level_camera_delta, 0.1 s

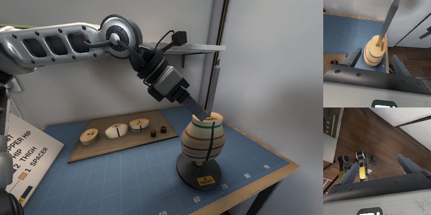R 414 245 -32, 0 100 0, 88 0 -47, 110. L 78 110 255, 71 70 12, 17 0 -99, 86. Base. Head 28 24. Camera 1105, 0 41 91, 100 0 0

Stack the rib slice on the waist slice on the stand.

R500500500 L500499500500500500500 B489500500 E500501
